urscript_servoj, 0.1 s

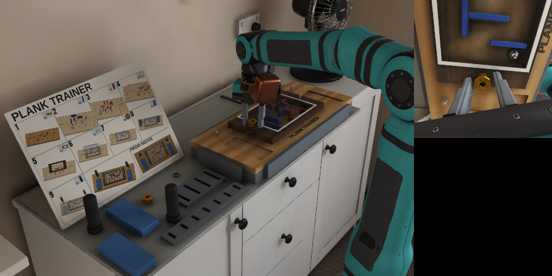R joints -3 -10 116 0 74 -130, 539 25 104, 0 0 -100, -73 -68 0, 35. Camera -563 661 792, 79 -35 -50, -42 -91 -3
servoj([-0.0509, -0.1824, 2.0264, 0.0026, 1.2944, -2.2686])
rq_move(174)

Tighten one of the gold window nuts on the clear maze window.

servoj([-0.0525, -0.1815, 2.0257, 0.0026, 1.2952, -2.2670])
rq_move(255)
